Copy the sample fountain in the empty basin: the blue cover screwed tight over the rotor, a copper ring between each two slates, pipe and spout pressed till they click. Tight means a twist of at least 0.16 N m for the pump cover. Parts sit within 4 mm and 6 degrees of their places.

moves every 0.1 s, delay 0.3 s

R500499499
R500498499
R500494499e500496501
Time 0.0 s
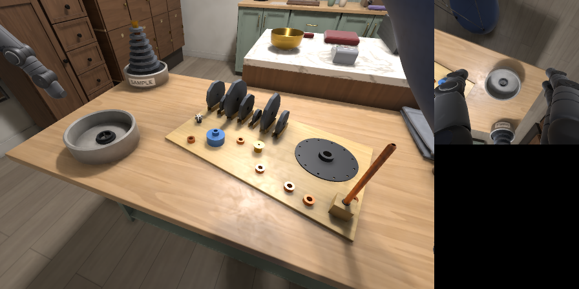C544 R406542333500600500400500508152t500408677i515590678m485590678e515457323 E504543

R501489499e500491501
R501485498e501486502
R500481498e500482502
R500476499e500478501
R500472499e500476499
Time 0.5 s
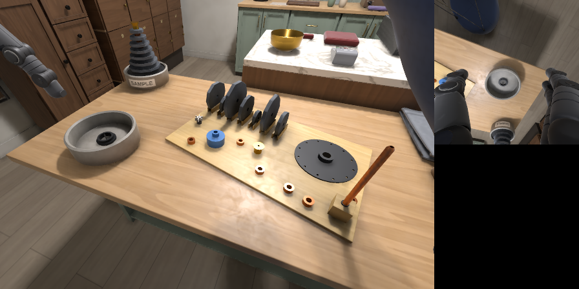C544 R406541333500600500400500508152t500408677i515590678m485590678e515457323 E504543

R500471499e500476498
R500474499e500478499
R500477499e500479501
R500478499e500479502
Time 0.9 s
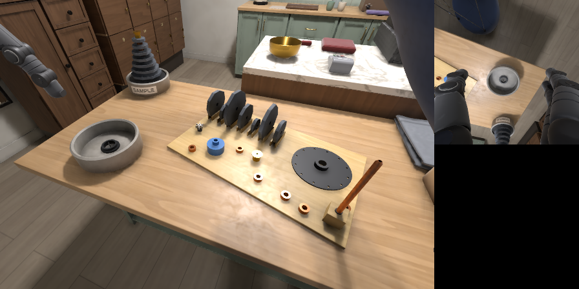C544 R406540333500600500400500508152t500408677i515590678m485590678e515455322 E504543

R500476499e500478501
R501477498e500479501
R501477498e500479500
R500478499e500480501
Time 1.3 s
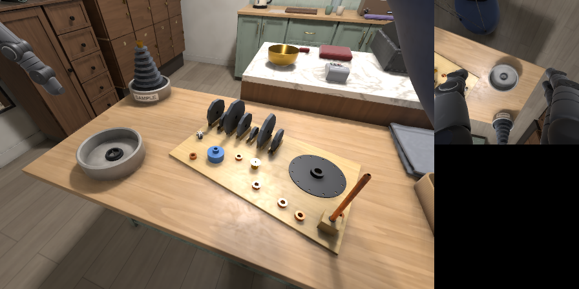C544 R405540333500600500400500508152t500408677i515590678m485590678e515457322 E504543

R500479499e500480502
R500479499e500480502
R500476499e500479501
R500477498e500480501
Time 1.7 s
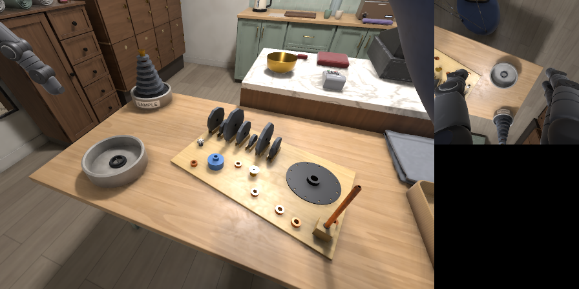C544 R405540333500600500400500508152t500408677i515590678m485590678e515455322 E504543

R500478498e500480501
R501478499e500480501
R501478499e500480501
R500479499e500480501
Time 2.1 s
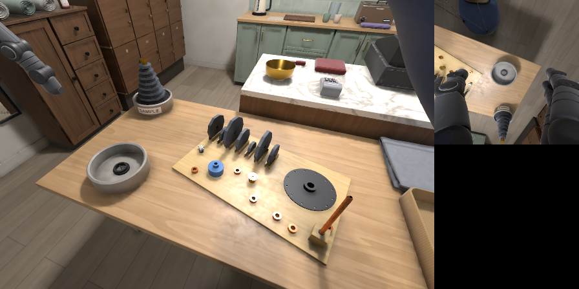C544 R405540333500600500400500508152t500408677i515590678m485590678e515455322 E504543

R500479498e500480501
R500478498e500480501
R500478499e500480501
R500478499e500480501
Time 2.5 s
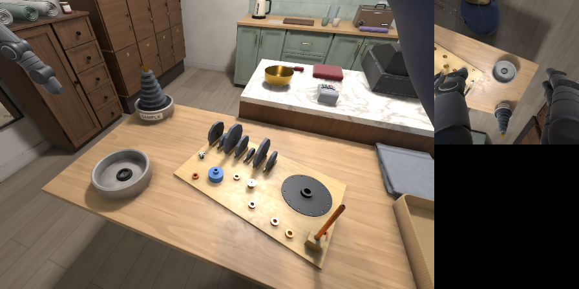C544 R405540333500600500400500508152t500408677i515590678m485590678e515455322 E504543

R501479499e500481502
R501482499e501482503
R500486499e501484504
R500492498e500491504
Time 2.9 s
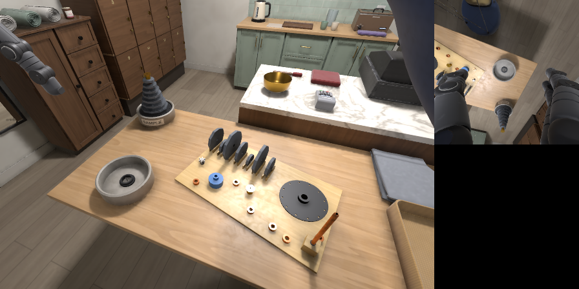C544 R405540333500600500400500508152t500408677i515590678m485590678e515455322 E504543

R500496498
hold
hold
hold
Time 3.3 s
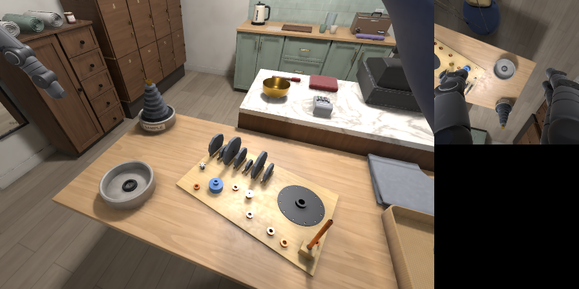C544 R406542333500600500400501508152t500408677i515590678m485590678e515458323 E504543

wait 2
R501496499
R501491499e500493501
R500486499e500488501
R500482498e500483502
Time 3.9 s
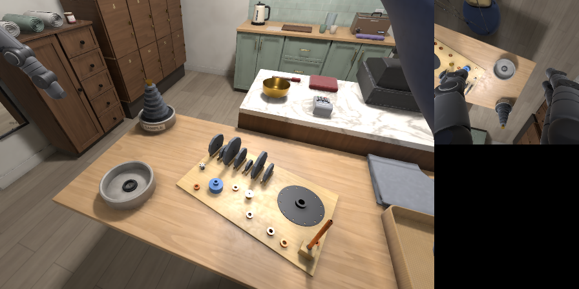C544 R405542333500600500400500508152t500408677i515590678m485590678e515457323 E504543

R500479498e500481501
R500474499e500477499
R500472499e500477498
R501474498e500478499
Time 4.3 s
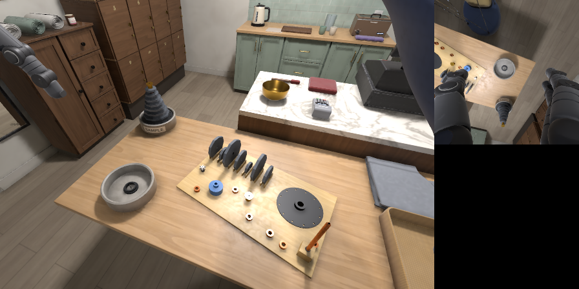C544 R406541333500600500400500508152t500408677i515590678m485590678e515457322 E504543

R501476498e500479500
R500479499e500481502
R500479499e500481502
R500478498e500480501
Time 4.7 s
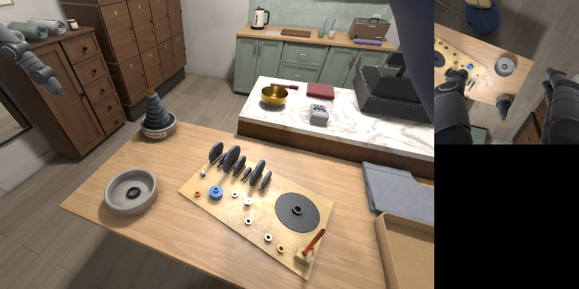C544 R406540333500600500400500508152t500408677i515590678m485590678e515455322 E504543

R500478498e500479501
R500478498e500479501
R500477498e500479501
R501477499e500479501
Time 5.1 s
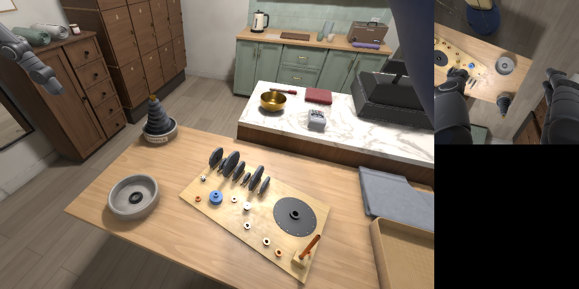C544 R405540333500600500400500508152t500408677i515590678m485590678e515456322 E504543

R501477499e500479501
R500477499e500479501
R500478498e500480502
R500478498e500480502
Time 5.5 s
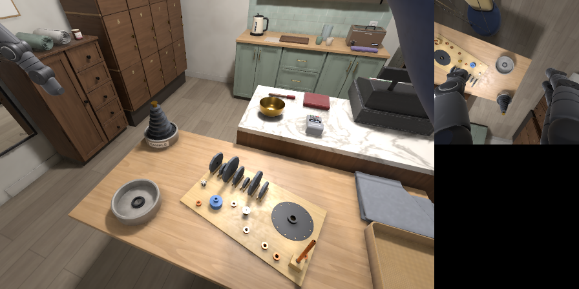C544 R406540333500600500400501508152t500408677i515590678m485590678e515455322 E504543

R500476498e500479500
R500477498e500479501
R501478498e500480502
R501478499e500480502
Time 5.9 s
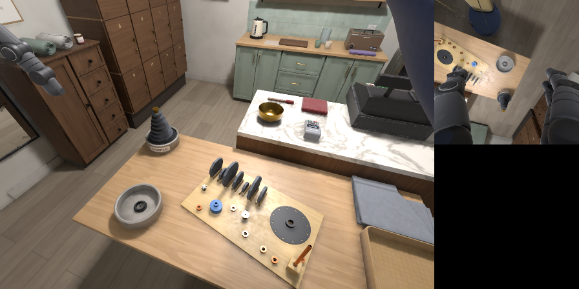C544 R405540333500600500400500508152t500408677i515590678m485590678e515455321 E504543

R500477499e500479500
R500478498e500479501
R500478498e500479501
R500480498e501480503
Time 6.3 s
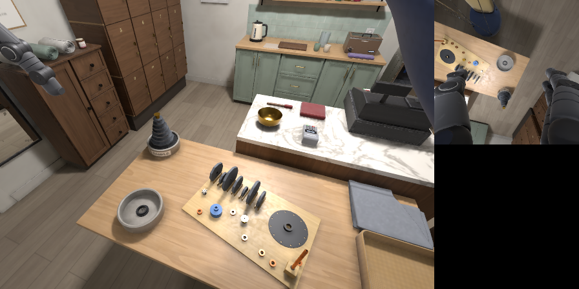C544 R406540333500600500400500508152t500408677i515590678m485590678e515455321 E504543

R501483499e501482505
R501488499e501488504
hold
R500497498
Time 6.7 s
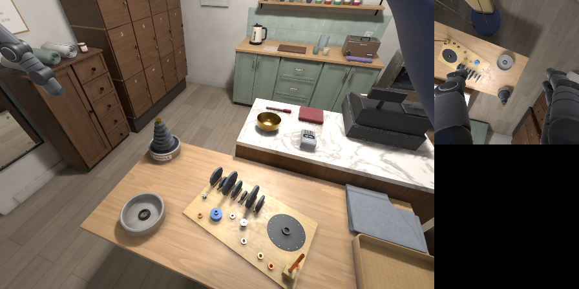C544 R405541333500600500400500508152t500408677i515590678m485590678e515456322 E504543

hold
hold
hold
hold
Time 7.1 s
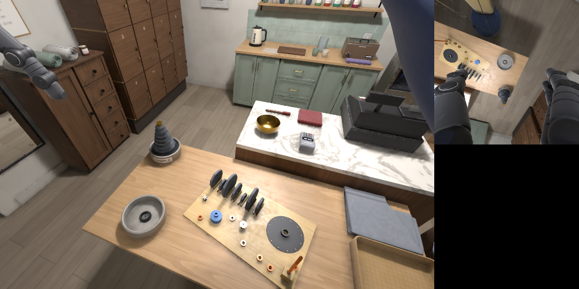C544 R405542333500600500400500508152t500408677i515590678m485590678e515457322 E504543

B500504498
B500511496
B501519492
B501526489
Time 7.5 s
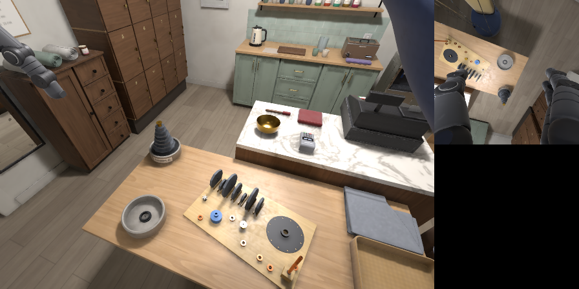C544 R405541333500600500400500508152t500408677i515590678m485590678e514457322 E504543

B501533486
B502540483
B502546481
B502552479
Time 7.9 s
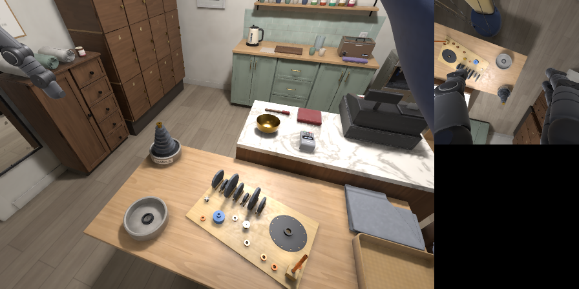C544 R405541333500600500400500508152t500408677i515590678m485590678e515457322 E504543

B503557476
B503560475
B503562474
B503564473
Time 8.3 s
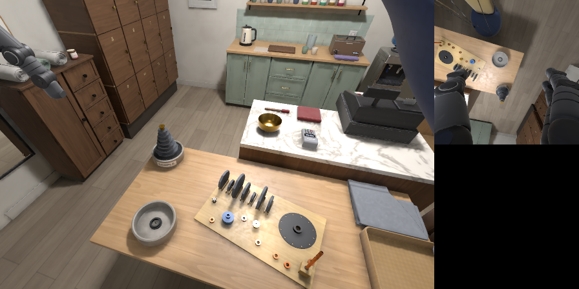C544 R405541333500600500400500508152t500408677i515590678m485590678e514457323 E504543

B503565473
B503564474
B503562474
B503561475
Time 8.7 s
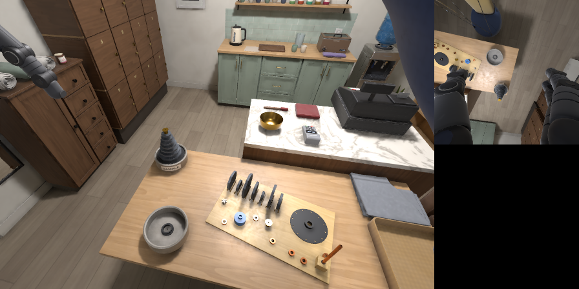C544 R405541333500600500400500508152t500408677i515590678m485590678e515457322 E504543

B503557476
B502552478
B502546481
B502540484
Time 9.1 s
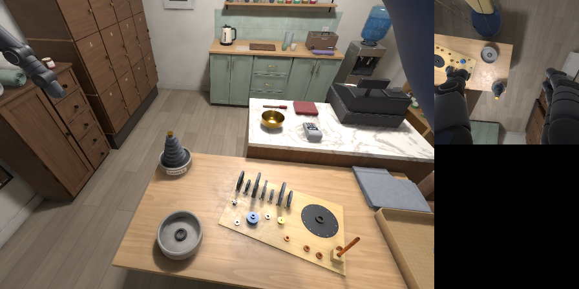C544 R406542333501600500400501508152t500408677i515590678m485590678e517457322 E504543

B501534486
B501527489
B501519492
B501511495
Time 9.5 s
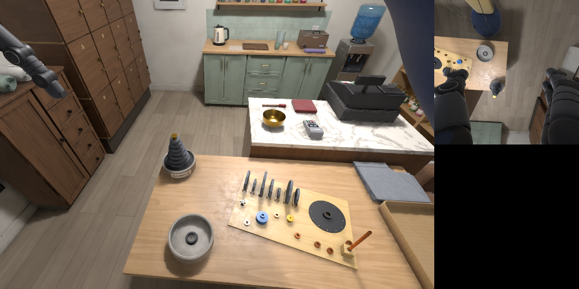C544 R406542333501600500400501508152t500408677i515590678m485590678e516457322 E504543

hold
hold
hold
hold
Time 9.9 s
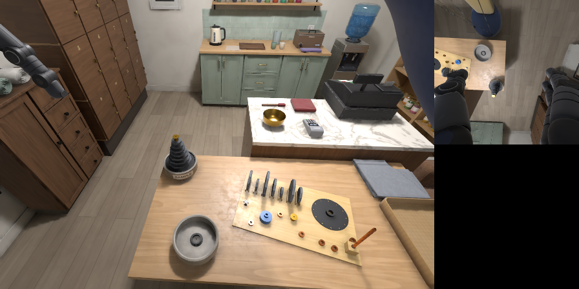C544 R406542333501600500400501508152t500408677i515590678m485590678e517457322 E504543

hold
hold
hold
hold
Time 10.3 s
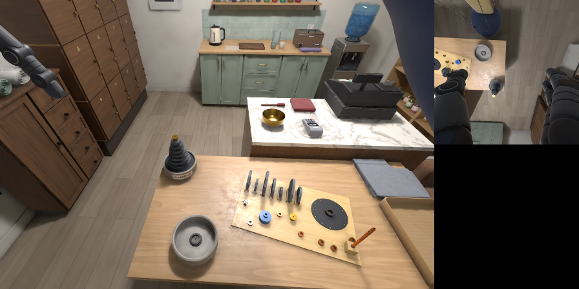C544 R405541333500600500400500508152t500408677i515590678m485590678e514457322 E504543

hold
hold
E495509
E488524
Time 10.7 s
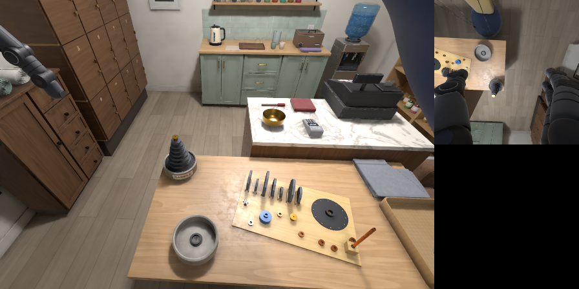C544 R405541333500600500400500508152t500408677i515590678m485590678e515457322 E504543

E483533
E486528
hold
hold
